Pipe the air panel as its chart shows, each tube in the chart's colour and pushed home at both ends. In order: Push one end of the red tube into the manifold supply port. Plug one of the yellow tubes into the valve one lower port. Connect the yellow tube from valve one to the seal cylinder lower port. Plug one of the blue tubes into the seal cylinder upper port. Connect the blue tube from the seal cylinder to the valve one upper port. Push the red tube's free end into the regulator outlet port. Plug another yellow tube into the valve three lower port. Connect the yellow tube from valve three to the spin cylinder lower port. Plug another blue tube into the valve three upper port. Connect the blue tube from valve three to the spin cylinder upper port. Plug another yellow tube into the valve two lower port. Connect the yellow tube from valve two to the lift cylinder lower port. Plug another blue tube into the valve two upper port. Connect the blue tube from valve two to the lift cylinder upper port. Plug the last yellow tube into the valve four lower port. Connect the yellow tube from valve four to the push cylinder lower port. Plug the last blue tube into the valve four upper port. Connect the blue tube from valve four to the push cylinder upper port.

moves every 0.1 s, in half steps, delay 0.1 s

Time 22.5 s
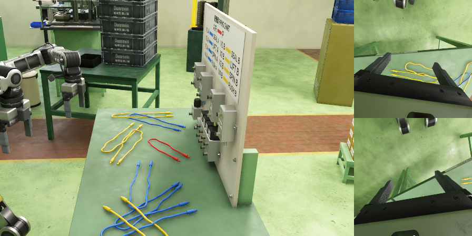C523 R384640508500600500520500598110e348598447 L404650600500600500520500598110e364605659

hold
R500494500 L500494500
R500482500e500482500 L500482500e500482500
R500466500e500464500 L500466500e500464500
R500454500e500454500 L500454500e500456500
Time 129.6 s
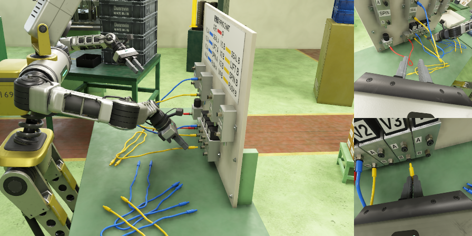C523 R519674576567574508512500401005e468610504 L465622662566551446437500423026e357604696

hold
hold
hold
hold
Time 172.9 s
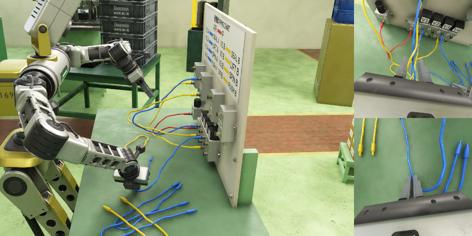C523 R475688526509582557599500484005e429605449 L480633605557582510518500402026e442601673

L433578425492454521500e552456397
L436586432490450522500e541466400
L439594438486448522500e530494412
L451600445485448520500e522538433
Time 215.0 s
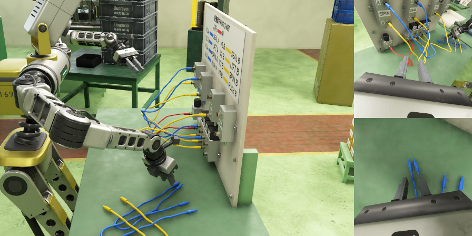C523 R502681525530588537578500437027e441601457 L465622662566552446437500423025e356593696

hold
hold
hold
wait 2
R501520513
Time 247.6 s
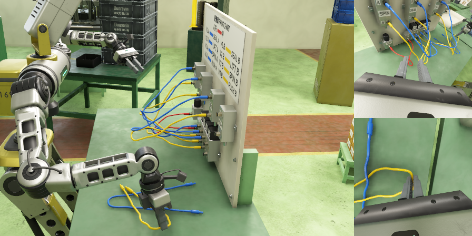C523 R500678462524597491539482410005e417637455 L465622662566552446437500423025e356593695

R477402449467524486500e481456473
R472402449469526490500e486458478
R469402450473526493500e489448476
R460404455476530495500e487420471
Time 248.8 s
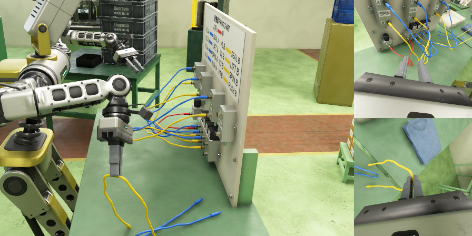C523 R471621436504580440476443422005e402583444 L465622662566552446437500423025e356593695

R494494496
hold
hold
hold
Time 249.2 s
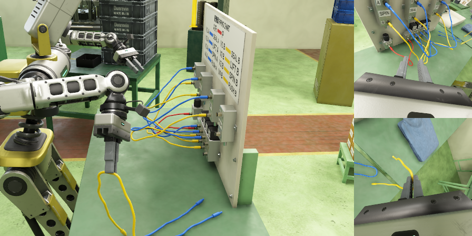C523 R469619436501580440473443423005e401579445 L465622662566552446437500423025e356594695

hold
hold
hold
hold
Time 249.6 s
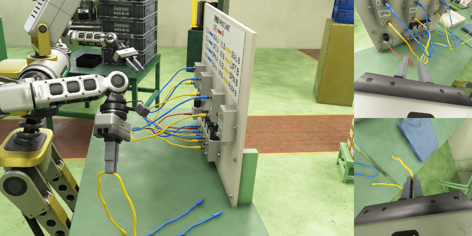C523 R469619436501580440473443423005e401579445 L465622662566552446437500423025e356594695

R505478520510506498500e508476507
R512458545519514494500e514440522
R517456580525520491500e520410539
R521468609530524489500e529418544
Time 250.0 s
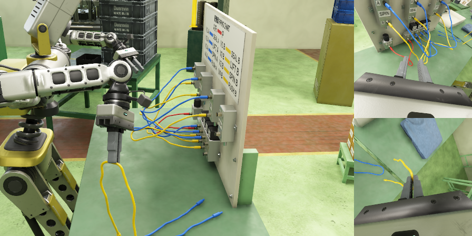C523 R471613442500585447465451420005e402573447 L465622662566552446437500423025e356593695

R521484624531526486500
R520498627529526487500
R519502625528524485500
R520502627528524483500
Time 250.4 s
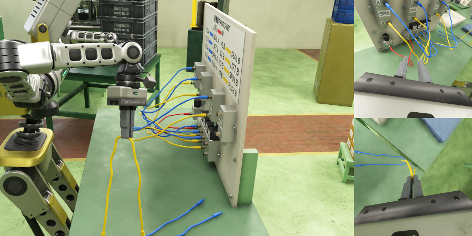C523 R476610469501594466446472420005e409559455 L465622662566552446437500423025e356593695

R520504627526526484500e532478527
R519504621523524483500e532482527
R517502600519520485500e524482524
R512500576517516488500
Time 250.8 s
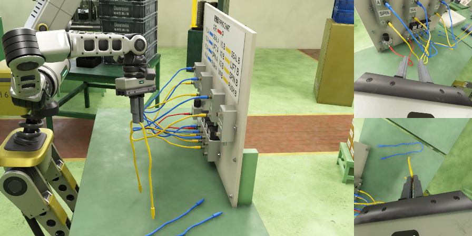C523 R480611495508598482431493428005e417553462 L465622662566552446437500423025e356593695

R506500541510508493500
R501500513503502497500
hold
R501500497
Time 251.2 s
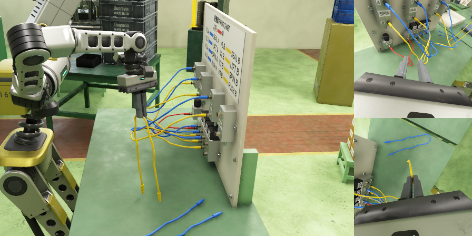C523 R482611503512598487427500432005e419551465 L465622662566552446437500423025e356593695

hold
hold
R499500498
hold
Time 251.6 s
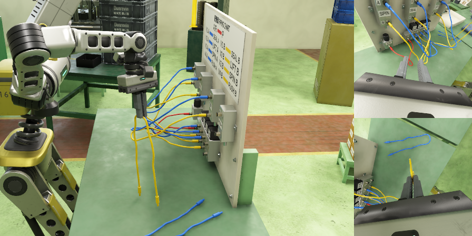C523 R482611503512598487427500432005e419551465 L465622662566552446437500423025e356593695

hold
hold
hold
hold
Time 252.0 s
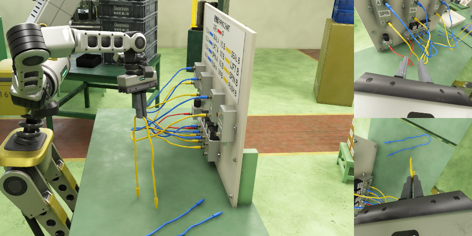C523 R482611502512598487427500432005e419551465 L465622662566552446437500423025e356593695

hold
hold
hold
hold
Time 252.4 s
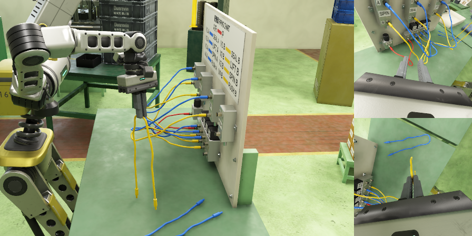C523 R482611502512598487427500432005e419551465 L465622662566552446437500423025e356593695

hold
hold
hold
hold
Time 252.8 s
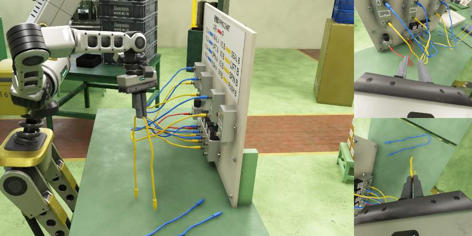C523 R482611502512598487427500432005e419551465 L465622662566552446437500423025e356593695

hold
hold
R502500504
R515498524
R532494547e542490536
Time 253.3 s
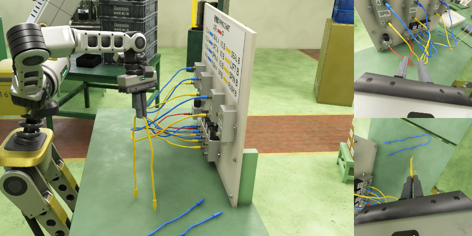C523 R482611503512598487427500432005e419551465 L465622662566552446437500423025e356593695

R547494569e565502543
R556496580e581514547
R557502582e583524548
R550510572e574530543
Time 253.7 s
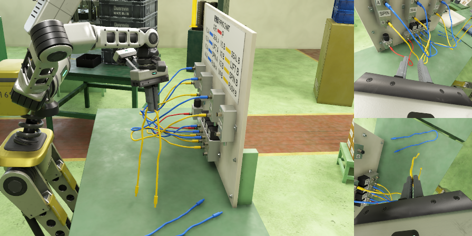C523 R491610516511598487427499432005e432551474 L465622662566552446437500423025e356593695

R526518543e545528521
R499522507e514522492
R469522470
R448520444
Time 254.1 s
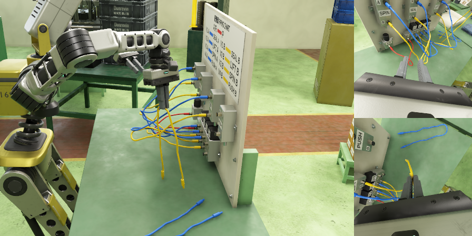C523 R497613526512598487426500432005e443556479 L465622662566552446437500423025e356593695

R439526433
R435534433
R432542432
R430548433
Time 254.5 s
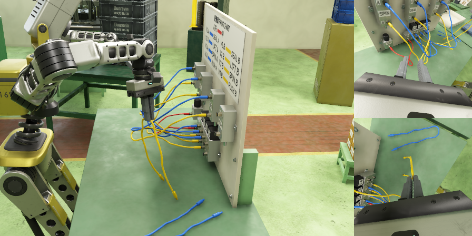C523 R485619513512598487427501432005e432561464 L465622662566552446437500423025e356593695

R431556435
R432564436
R433574440
R437580443
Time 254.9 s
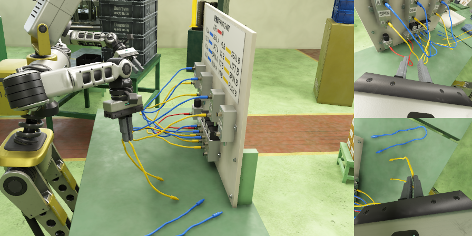C523 R469632498512598488427501432005e418577449 L465622662566552446437500423025e356593695

R444586449
R448592453e419654491
R453598455e409632508
R457600458e402602520
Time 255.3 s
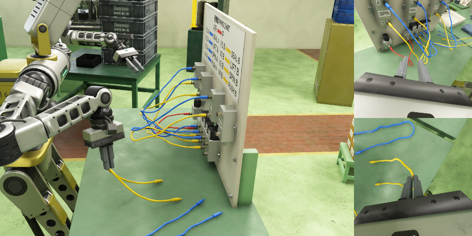C523 R457650488512599488427501432005e402609442 L465622662566552446437500423025e356593695

R462602465e407572527
R469606470e418548526
R478602479e438536524
R487590486
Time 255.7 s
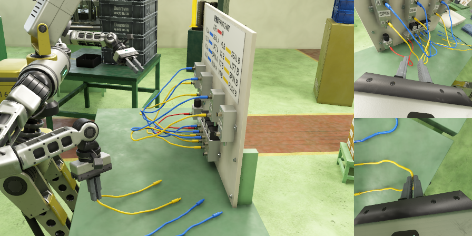C523 R448673480512599487427500432005e382627448 L465622662566552446437500423025e356593695

R492572493
R497552497500500500521
R500528500
hold
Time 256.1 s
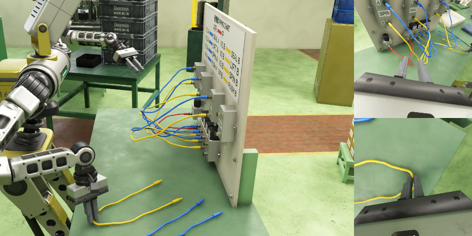C523 R446690478511598487427499432020e377630450 L465622662566552446437500423025e356593695

hold
hold
hold
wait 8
R500472500
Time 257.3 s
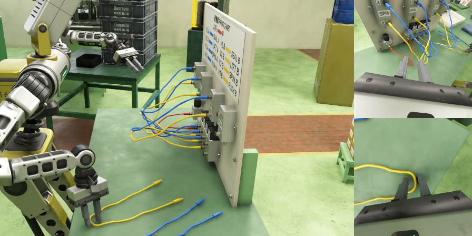C523 R446691478512598487427500432026e377631451 L465622662566552446437500423025e356593695

R506448504
R532448523500496500500
R560460541500492500500
R559478539500492500500e602458474
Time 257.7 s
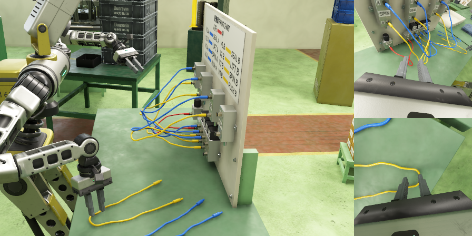C523 R451681481512598487428500430026e381629449 L465622662566552446437500423025e356593695

R544492530500492500500e583446480
R536500526500494500500e571450488
R537500523499496498500e552494503
R539500524501494497500
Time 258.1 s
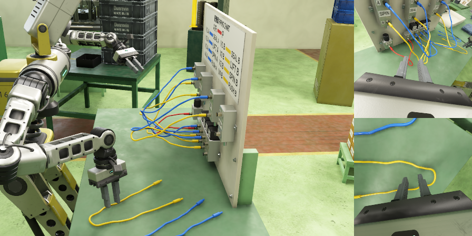C523 R461679488513598487432499427026e401619444 L465622662566552446437500423025e356593695

R554500537501480497500
R572496553499462498500
R578490557498450496500
R566486549498440495500
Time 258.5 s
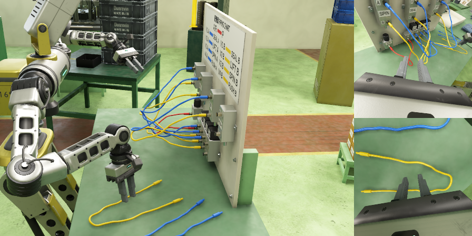C523 R474679497516598490448500415026e412632451 L465622662566552446437500423025e356593695

R551484540499436492500
R542484534499436492500
R534484531499436494500
R529484526500434496500
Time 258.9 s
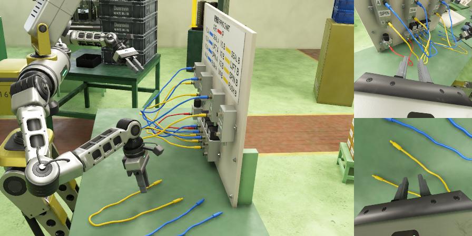C523 R485676505524597498493500400026e421636456 L465622662566552446437500423025e356593695

R527484525502434495500
R524484524504436494500
R525488526504436494500
R525494526502436495500
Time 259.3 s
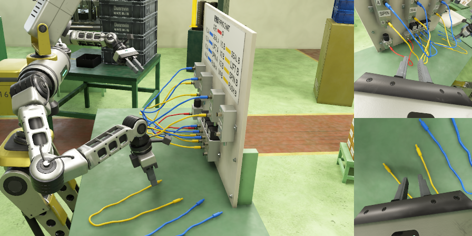C523 R491672511525596512541500409026e424634456 L465622662566552446437500423025e356593695

R522514525502450495500
R517538519503472497500
R509536511502488499500
R504518505
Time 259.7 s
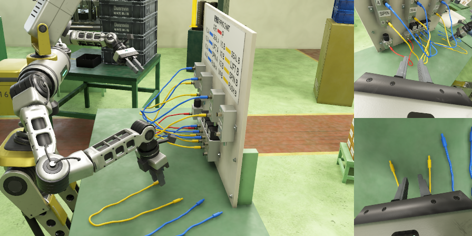C523 R495677515523595521567500425026e427635459 L465622662566552446437500423025e356593695

hold
hold
hold
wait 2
R487504515500498500500
